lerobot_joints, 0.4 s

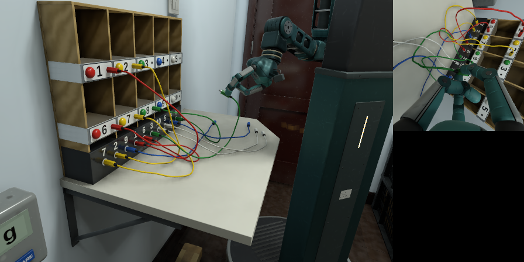R joints -104 -16 126 9 -91 38, 21 339 184, 9 79 -60, 45 50 73, 19, tips 0 30 106, 11 6 150, -10 6 150. Torso joints 801. Base. Camera -676 713 353, 87 -34 -35, -35 -94 4
{"j1.pos": -103.9, "j2.pos": -16.1, "j3.pos": 126.2, "j4.pos": 8.5, "j5.pos": -90.6, "j6.pos": 38.1, "grip.pos": 13, "thumb_x.pos": 0.0, "thumb_y.pos": 29.8, "thumb_z.pos": 106.0, "index_x.pos": 11.1, "index_y.pos": 6.4, "index_z.pos": 150.3, "middle_x.pos": -9.7, "middle_y.pos": 5.6, "middle_z.pos": 150.0, "t1.pos": 800.9, "forward.pos": 0.0, "left.pos": 0.0, "turn_left.pos": 0.0}

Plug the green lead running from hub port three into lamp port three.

{"j1.pos": -84.1, "j2.pos": -4.0, "j3.pos": 121.6, "j4.pos": 32.2, "j5.pos": -92.9, "j6.pos": 26.2, "grip.pos": 13, "thumb_x.pos": 0.0, "thumb_y.pos": 29.8, "thumb_z.pos": 106.0, "index_x.pos": -9.7, "index_y.pos": -5.5, "index_z.pos": 135.5, "middle_x.pos": 10.2, "middle_y.pos": -6.3, "middle_z.pos": 135.1, "t1.pos": 800.9, "forward.pos": 0.0, "left.pos": 0.0, "turn_left.pos": 0.0}
